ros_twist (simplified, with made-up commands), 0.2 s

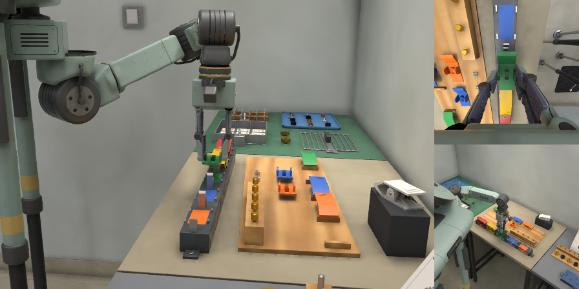R 514 -232 97, -1 0 -100, -94 35 1, 34. Base. Camera 287 -1147 350, 24 94 -25, 97 -25 1

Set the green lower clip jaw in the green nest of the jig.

twist: {linear: {x: 0.001, y: 0.004, z: -0.078}, angular: {x: 0.00, y: 0.00, z: 0.00}}
gripper: {position: 0.000}
cmd_vel: {linear: {x: 0.000, y: 0.000}, angular: {z: 0.00}}
